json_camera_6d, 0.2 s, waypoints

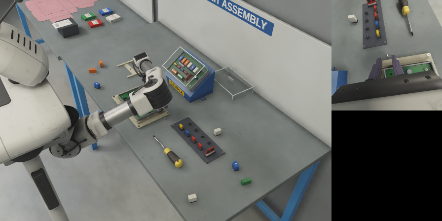R -17 -15 1477, 39 91 11, -82 40 -41, 28. Base. Camera 1044, -1 -73 -68
{"arm": {"position": [-0.017, -0.015, 1.477], "rotation": [0.423, -0.072, -0.903, -0.817, 0.400, -0.414], "gripper": 0.028}, "base": [0.000, 0.000, 0.000]}

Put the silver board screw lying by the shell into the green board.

{"arm": {"position": [-0.017, -0.009, 1.481], "rotation": [0.417, -0.084, -0.905, -0.815, 0.406, -0.413], "gripper": 0.022}, "base": [0.000, 0.000, 0.000]}
